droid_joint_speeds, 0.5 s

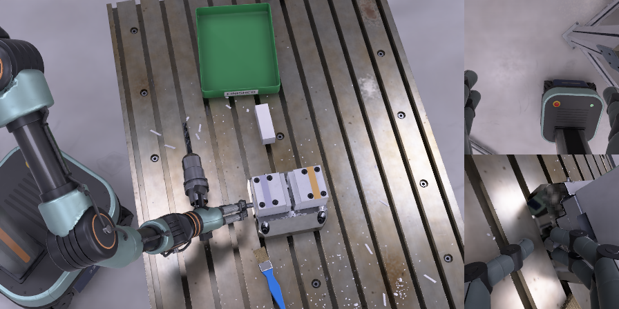R joints -55 52 85 84 21 21, 243 -597 52, 74 -26 -62, 26 -74 62, 17, tips 0 -17 145, 12 17 147, -12 17 147. L joints 24 0 79 0 -103 90, 543 238 142, 0 0 -100, 0 -100 0, 126, tips 0 75 145, 12 -74 147, -12 -74 147. Torso joints 728. Camera -219 -893 1630, 33 22 -92, 56 -83 0

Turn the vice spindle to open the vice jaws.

[-0.03, 0.06, 0.20, 1.23, 0.07, -1.41, 0.99, 0.000, 0.000, 0.000, 0.000, -0.002, -0.001, 0.000, -0.001, -0.002, 0.00, 0.00, 0.00, 0.00, 0.00, 0.00, 0.00, 0.000, 0.000, 0.000, 0.000, 0.000, 0.000, 0.000, 0.000, 0.000, 0.000]
